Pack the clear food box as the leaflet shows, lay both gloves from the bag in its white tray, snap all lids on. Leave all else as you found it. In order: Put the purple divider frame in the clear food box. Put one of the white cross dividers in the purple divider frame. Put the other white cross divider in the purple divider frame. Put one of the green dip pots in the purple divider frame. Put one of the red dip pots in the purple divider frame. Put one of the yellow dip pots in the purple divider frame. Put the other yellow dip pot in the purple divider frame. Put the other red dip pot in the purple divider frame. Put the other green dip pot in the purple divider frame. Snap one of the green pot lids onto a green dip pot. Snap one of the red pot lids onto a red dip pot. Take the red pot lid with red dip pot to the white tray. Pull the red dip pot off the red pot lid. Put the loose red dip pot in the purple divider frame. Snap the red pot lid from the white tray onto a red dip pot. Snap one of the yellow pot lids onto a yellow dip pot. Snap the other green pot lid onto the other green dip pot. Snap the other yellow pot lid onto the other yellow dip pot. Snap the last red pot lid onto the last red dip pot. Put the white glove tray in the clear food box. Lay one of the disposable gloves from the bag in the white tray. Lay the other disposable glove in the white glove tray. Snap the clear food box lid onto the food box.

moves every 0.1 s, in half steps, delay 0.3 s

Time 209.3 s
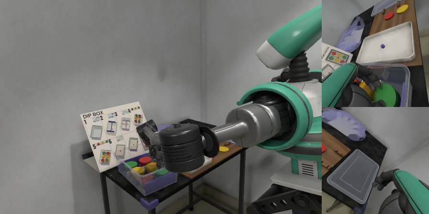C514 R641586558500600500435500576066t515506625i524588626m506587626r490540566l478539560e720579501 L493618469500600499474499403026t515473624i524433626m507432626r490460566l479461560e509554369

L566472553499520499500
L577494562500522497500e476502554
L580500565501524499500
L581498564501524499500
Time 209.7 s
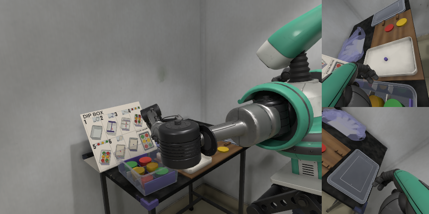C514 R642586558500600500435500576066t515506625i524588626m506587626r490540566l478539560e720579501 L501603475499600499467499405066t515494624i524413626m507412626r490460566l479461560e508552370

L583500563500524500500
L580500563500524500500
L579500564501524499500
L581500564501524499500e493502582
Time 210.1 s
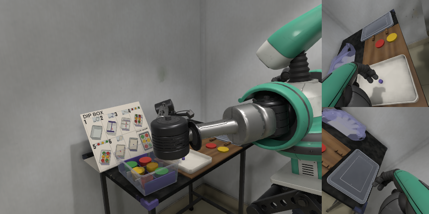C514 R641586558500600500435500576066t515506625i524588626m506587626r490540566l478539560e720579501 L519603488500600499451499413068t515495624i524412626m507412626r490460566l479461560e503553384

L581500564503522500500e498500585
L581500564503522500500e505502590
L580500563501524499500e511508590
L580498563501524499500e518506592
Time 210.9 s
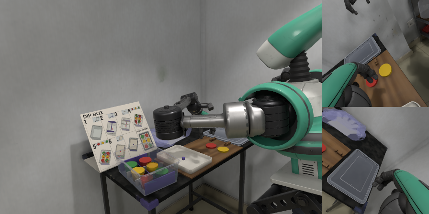C514 R641586558500600500435500576066t515506625i524588626m506587626r490540566l478539560e720578500 L554603515501600500423500436068t515495624i524412626m507412626r490460566l479461560e503556422

L562552549501510499500e539524562
L548566535
L533558524
L518542514
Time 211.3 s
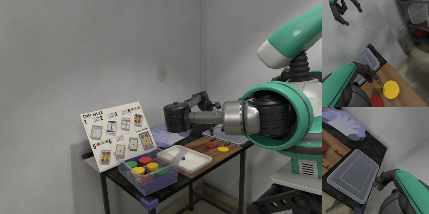C514 R641586559500600500435500576066t515506625i524588626m506587626r490540566l478539560e720578501 L569605527501600500415501447068t515495624i524412626m507412626r490460566l479461560e512558441

L505518506
L501502501501500501500
hold
L499500499
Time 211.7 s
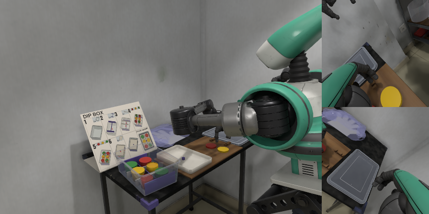C514 R641586559500600500435500576066t515506625i524588626m506587626r490540566l478539560e720579501 L577618533502600500414501449068t515495624i524412626m507412626r490460566l479461560e518564448

L499514499
L500538497
L500554494
L500556497501498501500
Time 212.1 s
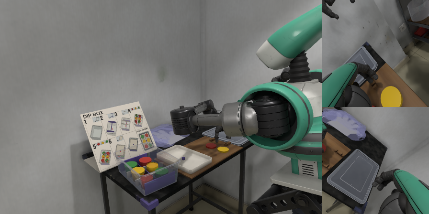C514 R641586558500600500435500576066t515506625i524588626m506587626r490540566l478539560e720579501 L577618533501600500414501449068t515495624i524412626m507412626r490460566l479461560e518564448

L500546497
L500530500
L500516500
L500506500
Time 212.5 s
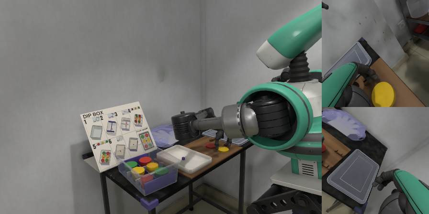C514 R641586558500600500435500576066t515506625i524588626m506587626r490540566l478539560e720579501 L577629532500600500415500448068t515495624i524412626m507412626r490460566l479461560e519569448

hold
hold
Lt500494500i500505500m500506500
Lt500488500i500510500m500511500
Li500511500
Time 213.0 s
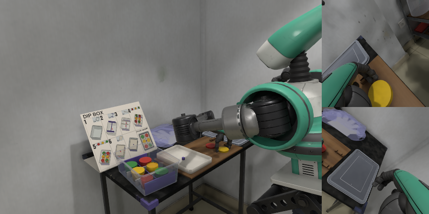C514 R642586558500600500435500576066t515506625i524588626m506587626r490540566l478539560e720579501 L578632532501600501415501448068t515495624i524412626m507412625r490460566l479461560e520571447

Lt500495500i500500499m499502500r500500499l500500499
Lt500491499i499501499m499499499r500500497l500500497
Lt501488499i499503500m500501499l501500497
L500498500r500500497
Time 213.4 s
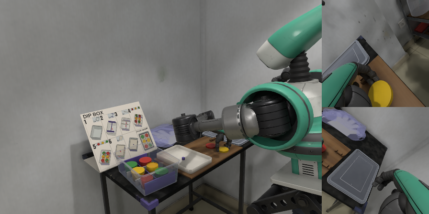C514 R642586558500600500435500576066t515506625i524588626m506587626r490540566l478539560e720579501 L578632533501600501415501448055t515490625i524419626m507419625r490460566l479461560e520571447

L501484499t501488499i500508500m500505500r500500497l501499497e497486500
L500462500m500506499r500500497e493476501
L497438500t500489499r500500497l500500498e489468499
L481434488m500506499r500500497l500500498e480470486
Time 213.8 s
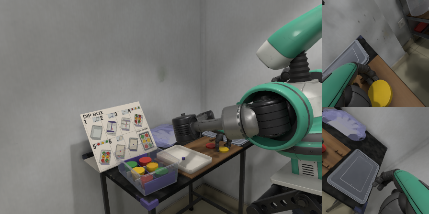C514 R641586558500600500435500576066t515506625i524588626m506587626r490540566l478539560e720579501 L577631532500600501415501448054t515487624i524417626m506418625r490460563l479461557e520571448

L448440472e465474461
L422454457m500505500r500499497l500499498e459482442
L409466450e460488434
L407470449e464488433
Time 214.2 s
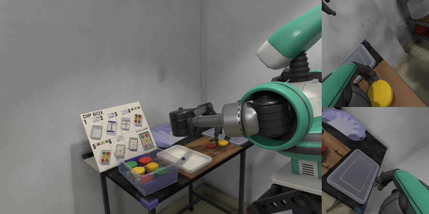C514 R642586559500600500435500576066t515506625i524588626m506587626r490540566l478539560e720579501 L574619531500600501415501448054t515487624i524418626m506419625r490460559l479460554e517565446

L407474449t501489499r499499499l500499499e470490433
L405474448e474490435
L405476448499502499500e479490438
L405476448i499508499r500498499e484490440
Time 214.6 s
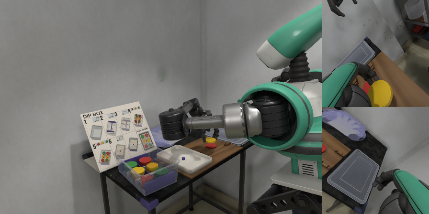C514 R641586558500600500435500576066t515506625i524588626m506587626r490540566l478539560e720579500 L555612521500600501415501448054t515487624i524418626m506419625r490459557l478459552e508561433

L405474448e488488444
L409480450497492500500e490490444
L416488454497480500500e492492443
L422496457497470500500e495494440
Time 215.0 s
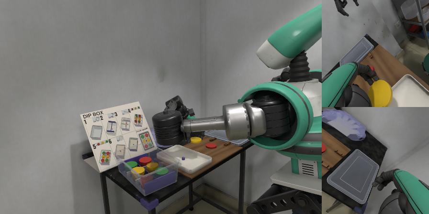C514 R641586558500600500435500576066t515506625i524588626m506587626r490540566l478539560e720578500 L534606510501600502414501449054t515487624i524418625m506419625r490457556l478458551e503559419

L426500459500464500500e498494438
L427500461500462500500e501492438
L427502461499462501500
L427500461499462501500
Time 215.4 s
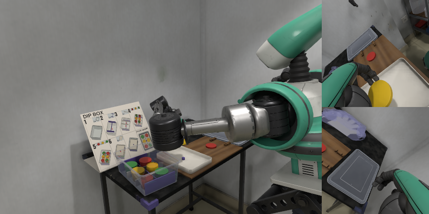C514 R641586558500600500435500576066t515506625i524588626m506587626r490540566l478539560e720579500 L516604501501600501424501435054t515487624i524418625m506419625r490457556l478458551e501558406

L427500461500462500500
L429502459500462500500
L430502461500462500500
L437500465499466501500
